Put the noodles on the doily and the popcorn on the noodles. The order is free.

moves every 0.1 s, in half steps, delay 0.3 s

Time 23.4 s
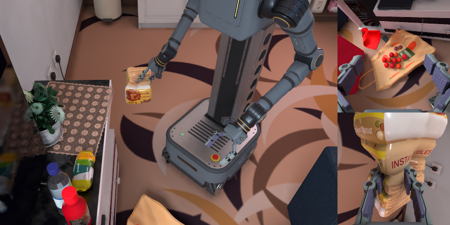C547 R478791577445583497417444495032e546686624 L553760438434561456464526590106e647698514

hold
R497472482
R495448463499498502500
R490418436499496504500
R487398418
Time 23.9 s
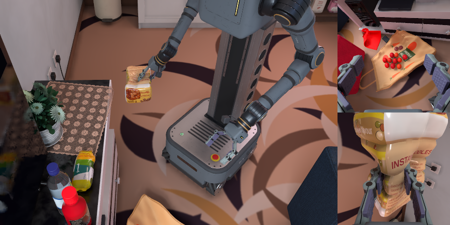C547 R478789577445583497417445495032e546685624 L553758438434561456464526590106e647696514

R484384406499494502500
R484378402499494502500
R484376400499492502500
R484376402
R482376401499494502500
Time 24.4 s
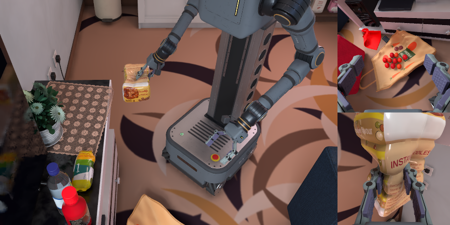C547 R476776566444583496417444494032e548684623 L553758438434561456464526590106e647696514

R480378401499494502500
R470382400499492502500
R456388402499492502500
R434398407499492504500
R413414413499492502500
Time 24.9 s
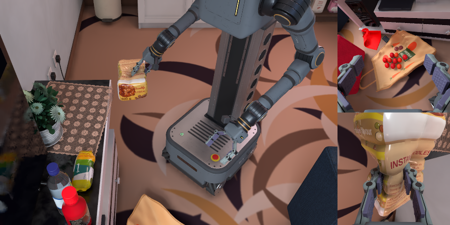C547 R473753547445583494417445491032e555691612 L553758437434561456464526590106e647696514

R390440426499490502500 L499498502
R373464439499492502500
R358486458499492502500
R352500470499494502500
R356514478499494502500
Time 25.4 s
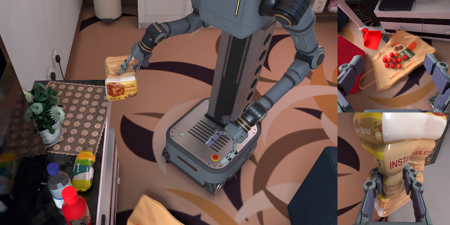C547 R461736529445583491418444486032e544704594 L553758437434561456464526590106e647696514

R367526482499494504500
R397546487
R431562492
R465572497
R490574499
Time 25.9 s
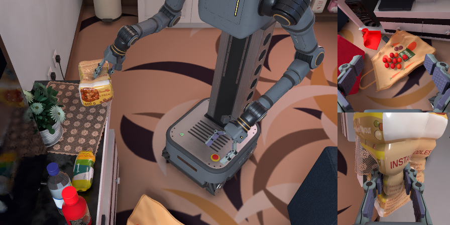C547 R433737522446584489418445482032e507704596 L553758438434561456464526590106e647696514

R500568500
R504564501498500499540
R506546502500500500540
R506526502500500500540
R506508502499500502540
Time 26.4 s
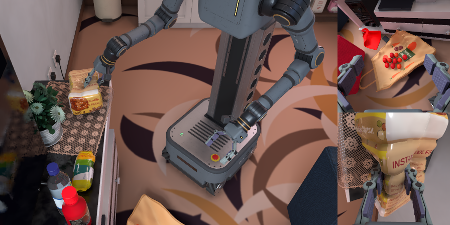C547 R424750521445583488419444481032e505705592 L553758438434561456464526590106e647696514

R504502501499500502540 L502498501
R504500501500500500540
R502500501500500500533
hold
hold
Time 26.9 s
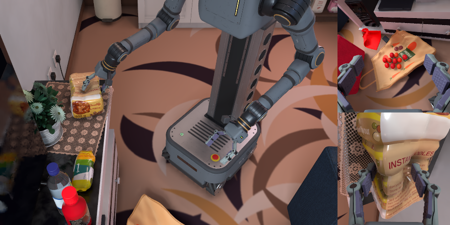C547 R424756521445583488419444481073e507706590 L553758438434561456464526590106e647696514

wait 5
R501496503
hold
hold
hold
hold
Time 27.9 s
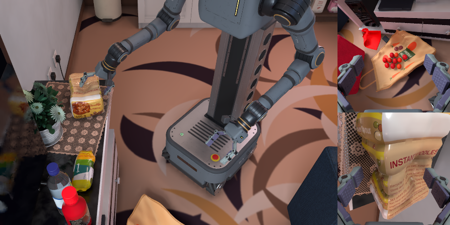C547 R424756521446583488419444481106e507706590 L553758438434561456464526590106e647696514

hold
R508470502
R513438504
R522400505
R527376500498498499500
R530374474494498498500
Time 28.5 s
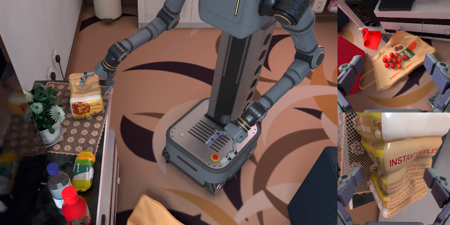C547 R425755521445583488419444481106e507706591 L553758437434561456464526590106e647696514

R526384439489496496500
R520412399483494494500
R514436372479492493500
R512456354475492492500
R512464348474492489500
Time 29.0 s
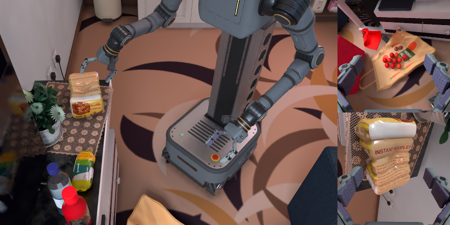C547 R429733517446583484419444482106e503703594 L553758438434561456464526590106e647696514

R510466348475492487500
R508466347475492486500
R506468346476492484500
R507468344475494481500
R504468346475494479500
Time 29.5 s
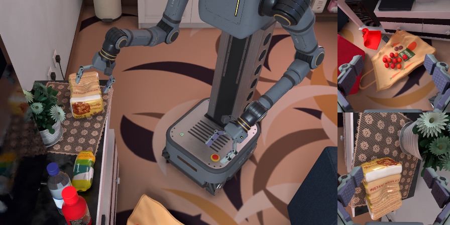C547 R431725490453583469416447487106e506708568 L553758437434561456464526590106e647696514

R502468347476496477500
R499468348476498475500
R497468348477498474500
R497468349478500472500
R495468355480502470500
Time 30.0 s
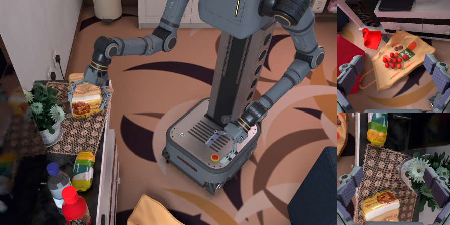C547 R431720460465582455410457491106e503702544 L553758437434561456464526590106e647696514

R495472374484502472500
R496478402488504477500
R497484440492502485500
hold
hold
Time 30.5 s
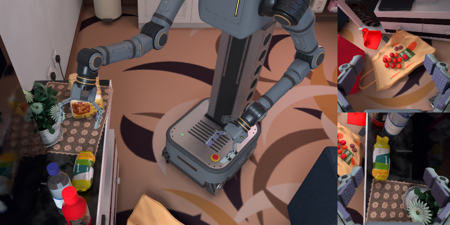C547 R430715432480582446404473495106e493686526 L553758437434561456464526590106e647696514

hold
R499498502
hold
hold
R501506503e500506500 L499506502e498508499
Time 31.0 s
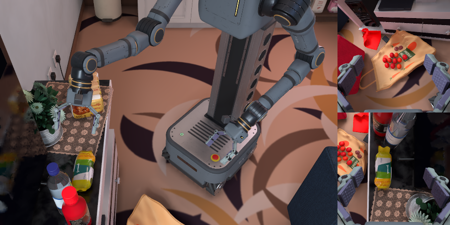C547 R430713426484581444402478496106e489678521 L553758437434561456464526590106e647696514

R501516503e500518500 L499516502e498520499
R501534503e500534500 L501534503e498536499
R499550502e500546500 L502550501e498550499
R499564502e500556500 L502564501e494560500
R499568502e500560500 L500568500e494564500
R501568503e500560500 L499568502e494566500
R501562503e500560500 L499562502e496564499
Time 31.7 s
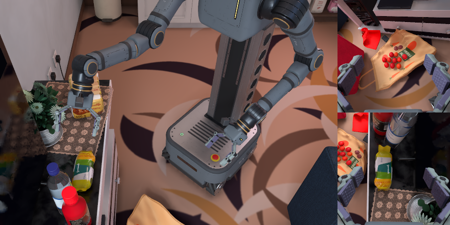C547 R430718426484581444403478497106e489682521 L553762438434561456464526590106e647700514

R501558503e500560500 L499560502e498562499
R502556501e500558500 L500558500e499562497
R502558501e500558500 L500560500e498562499
R502558501e500558500 L502558501e501560498
R499558502e498558499 L501558503e500560500
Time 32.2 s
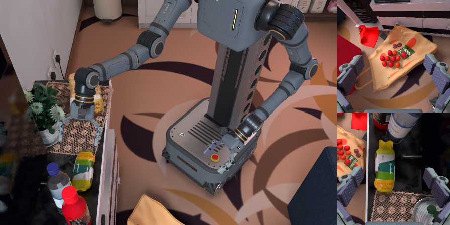C547 R430731426484581444402478497106e489694521 L553775438434561456464526590106e646712514

R499558502e498558499 L501556503e500560500
R499556502e498558499 L499556502e500560500
R501554503e500558500 L500554500e501560498
R501544503e499556497 L500546500e505556497
R501530503e499544497 L500532500e506544496
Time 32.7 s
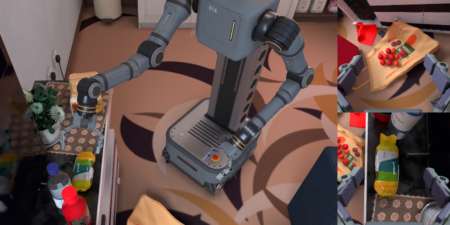C547 R430742426484581444402478497106e489705521 L553787438434561456464526590106e646723514

hold
hold
hold
hold
R503520497500502500500
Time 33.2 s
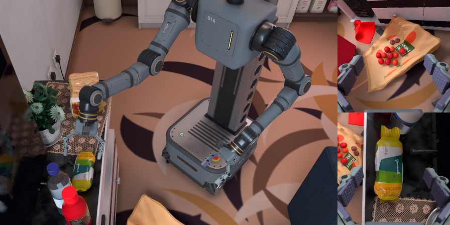C547 R430751426484581444402478497106e489715521 L553795437434561456464526590106e647733514

R505538491
R504556489
R502562488
R499560489
R499556491
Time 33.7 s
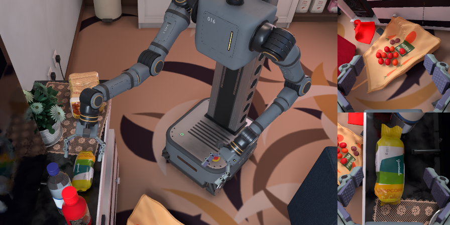C547 R430754425484581444402478497106e489715521 L553796437434561456464526590106e647733514

R498540493
R499522497
hold
hold
hold
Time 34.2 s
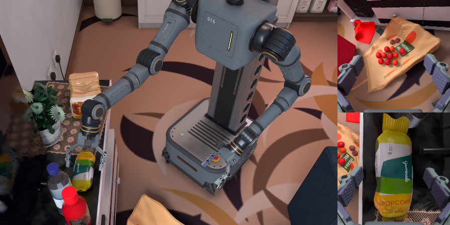C547 R430765423483581444402478497106e489713520 L553796437434561456464526590106e647733514

hold
R501498503498500499460
R501498503498500499460
R501498503500500500460
R501498503500500500460
R501498503500500500460
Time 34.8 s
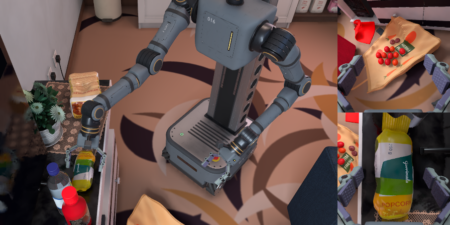C547 R430765423483581444402478497104e488713519 L553796437434561456464526590106e647733514

R501496503500500500464
R501498503
hold
hold
hold
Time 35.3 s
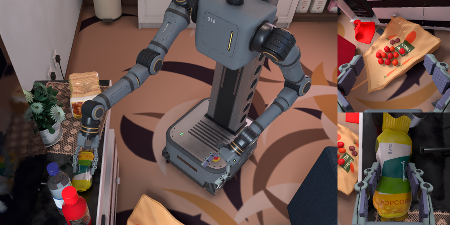C547 R430765423483581444402478497046e488713520 L553796437434561456464526590106e647733514

R504490501
R508468501
R515442501
R521412501
R522402503
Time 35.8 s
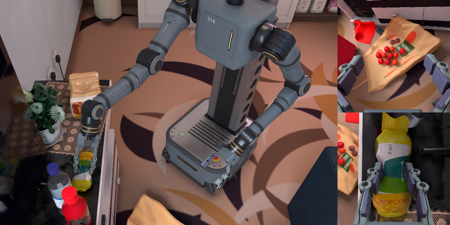C547 R430765423483581444402478497041e488713520 L553796437434561456464526590106e647733514

R520408504
R516430503
hold
R504476501
hold
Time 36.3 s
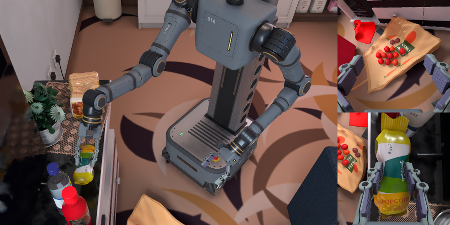C547 R433750423483581444402478497041e491715520 L553796437434561456464526590106e647733514

hold
hold
hold
hold
hold
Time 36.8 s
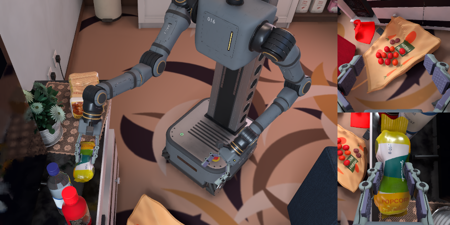C547 R434747423483581444402478497041e492715519 L553796437434561456464526590106e647733514

hold
hold
hold
hold
hold
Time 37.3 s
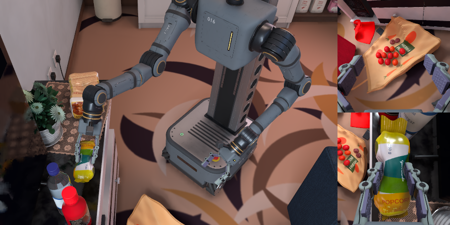C547 R434747423483581444402478497041e491715519 L553796437434561456464526590106e647733514

R508488528500508500500
R513478557499518502500
R520466593499528502500
R524460619500536500500
R527456635500542500500
R529456644501544498500
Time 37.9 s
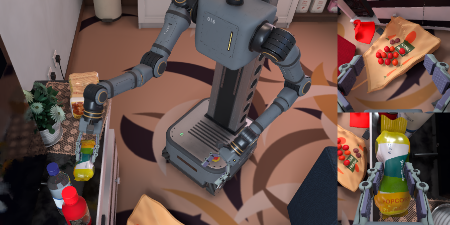C547 R435746425482581444402478500041e493718520 L553796437434561456464526590106e647733514

R523456649501546498500
R516458650501546498500
R503464652501546498500
R492470653503548499500
R477476653503548499500
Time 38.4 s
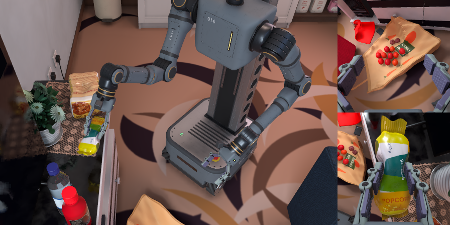C547 R439738449468580450406478525041e505732530 L553796437434561456464526590106e647733514

R465482651503548499500
R451488648502546501500
R441492647502546501500
R434498645502544501500
R429500641502544501500
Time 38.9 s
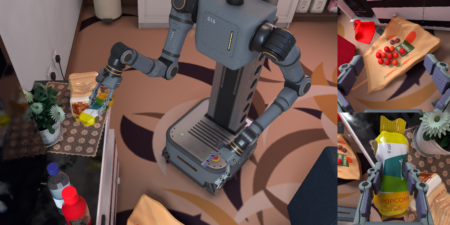C547 R438732478455581462418479552041e505740544 L553796437434561456464526590106e647733514

R425502638503542499500
R427506632501540498500
R439520608501534498500
R457536581500524500500
R476548547500514500500
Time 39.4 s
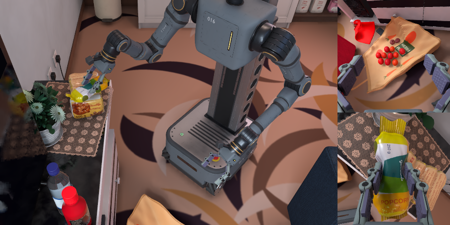C547 R425732505445581477436478574041e486737574 L553796437434561456464526590106e647733514

R490550524
R499538510
L502498501
hold
hold
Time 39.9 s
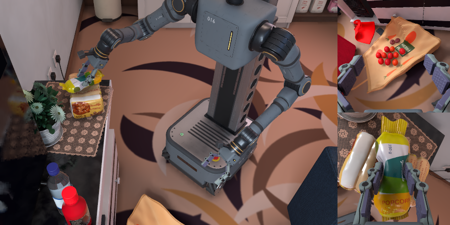C547 R417739520443581486449478583041e478725597 L553796438434561456464526590106e647733514

hold
hold
hold
hold
hold
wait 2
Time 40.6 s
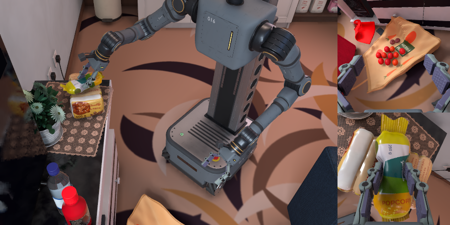C547 R417742520443581486449478583041e479726598 L553796438434561456464526590106e647733514

hold
hold
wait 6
R500500500500500500540
R500500500500500500540
R500500500500500500540
